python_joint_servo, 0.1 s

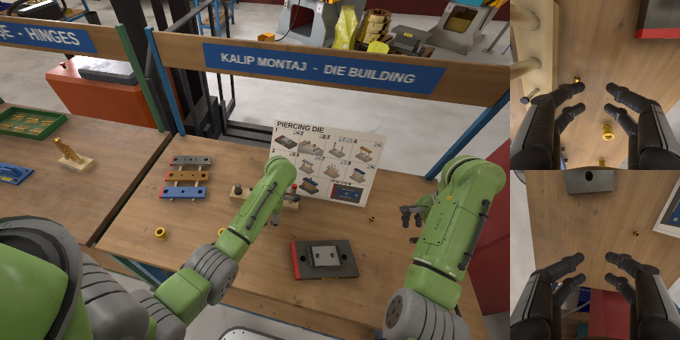R joints 18 -7 71 52 114 149 84, 501 -359 206, 2 -9 -100, 97 25 0, 30, tips 18 -23 147, 18 23 146, -18 23 146, -18 -23 146. L joints -18 3 41 59 45 -135 82, 510 76 82, -3 9 -100, -97 -25 0, 30, tips 18 23 146, 18 -23 147, -18 -23 146, -18 23 147. Torso joints 836. Base. Camera 109 18 819, 62 16 -76, 25 -97 0
right.servo_j([0.322, -0.130, 1.248, 0.912, 1.983, 2.605, 1.464])
right.gripper.move(0.030)
right.move_thumb(0.018, -0.023, 0.147)
right.move_index(0.018, 0.023, 0.146)
right.move_middle(-0.018, 0.023, 0.146)
right.move_ring(-0.018, -0.023, 0.146)
left.servo_j([-0.322, 0.056, 0.716, 1.028, 0.793, -2.353, 1.428])
left.gripper.move(0.030)
left.move_thumb(0.018, 0.023, 0.146)
left.move_index(0.018, -0.023, 0.147)
left.move_middle(-0.018, -0.023, 0.146)
left.move_ring(-0.018, 0.023, 0.147)
torso.move(0.836)
base.move(0.000, 0.000, 0.000)

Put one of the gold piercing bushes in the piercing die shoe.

right.servo_j([0.323, -0.134, 1.252, 0.913, 1.982, 2.607, 1.462])
right.move_index(0.018, 0.023, 0.147)
right.move_middle(-0.018, 0.023, 0.147)
right.move_ring(-0.018, -0.023, 0.147)
left.servo_j([-0.313, 0.077, 0.686, 1.020, 0.765, -2.317, 1.396])
left.move_middle(-0.018, -0.023, 0.147)
